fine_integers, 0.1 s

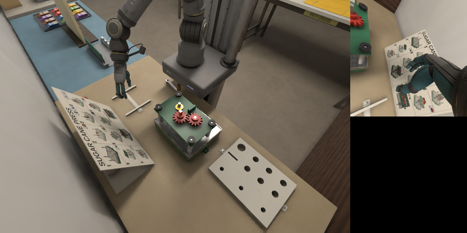R 442 -3 231, -1 1 -100, 81 59 -1, 52, tips 12 7 105, 18 72 106, 3 72 106. Base. Camera 614 458 718, -38 -40 -83, -71 70 -1
44207,-335,23112,-14161,-27908,-7,5195,1243,706,10461,1823,7160,10557,322,7164,10585,0,0,0

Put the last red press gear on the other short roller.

47707,-8019,21996,-17627,-25981,98,5220,1252,681,10460,1820,7181,10557,326,7183,10588,19,0,0
